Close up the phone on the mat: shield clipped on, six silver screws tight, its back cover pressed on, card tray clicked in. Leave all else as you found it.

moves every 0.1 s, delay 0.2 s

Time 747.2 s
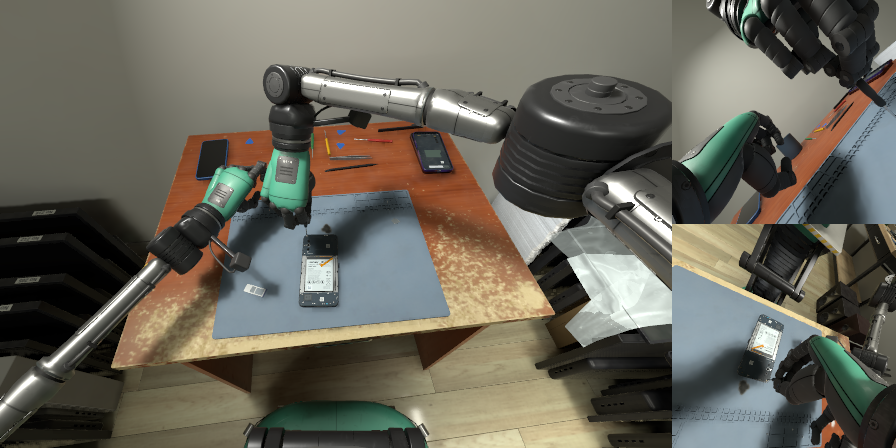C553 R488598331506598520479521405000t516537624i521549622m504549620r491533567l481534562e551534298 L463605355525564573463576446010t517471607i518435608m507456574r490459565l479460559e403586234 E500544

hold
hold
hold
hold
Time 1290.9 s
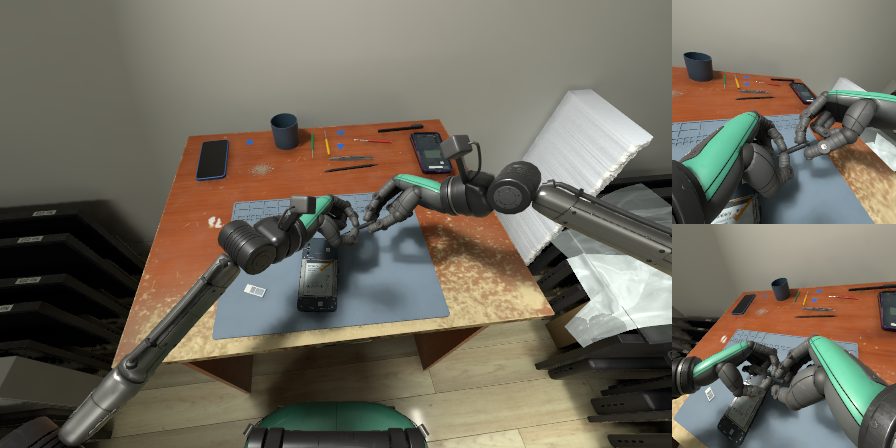C552 R517594325429566475482518597006t515529625i521549623m504550622r491533567l481534562e617556254 L513602325580560499499500400000t517464606i519447608m507456567r490458560l479460555e420594238 E500544

hold
Ri499500500
Ri500503501
hold
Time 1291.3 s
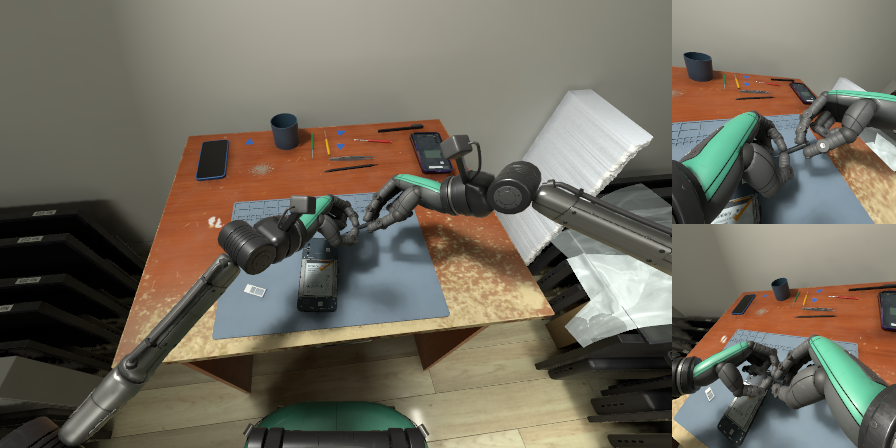C552 R517594325429566475482518597006t515529625i521548623m504550622r491533567l481534562e617556254 L513602325580560499499500400000t517464606i519447608m507456567r490458560l479460555e420594238 E500544

Ri500503501
Rt500505500i500501500m500498498
Ri500499499
Rt500506500
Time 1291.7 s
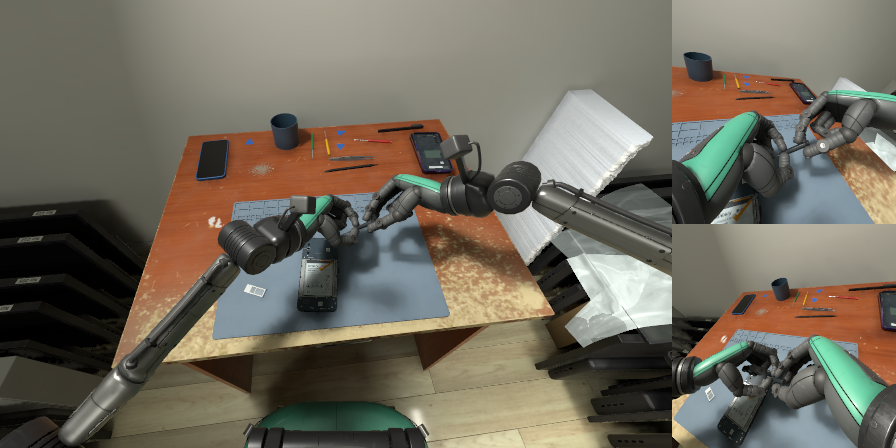C552 R517594325429566475482518597005t515531625i521552624m504549621r491533567l481534562e617556254 L513602325580560499499500400000t517464606i519447608m507456567r490458560l479460555e420594238 E500544

Rt500506500i500497499
Rt499507499i499496498m501498499
Rt499509498i499495498m501497499
Rt499511497
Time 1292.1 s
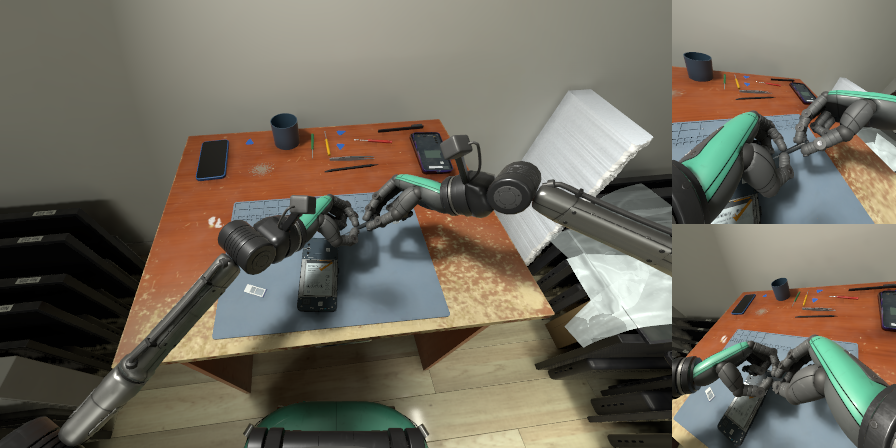C552 R517594325429566475482518597000t515534625i520550623m505549620r491533567l481534562e617556254 L513602325580560499500500400000t517464606i519447608m507456567r490458560l479460555e420594238 E500544

Rt500512496i500494497m500496498
Ri500495498
Rt499511496
hold
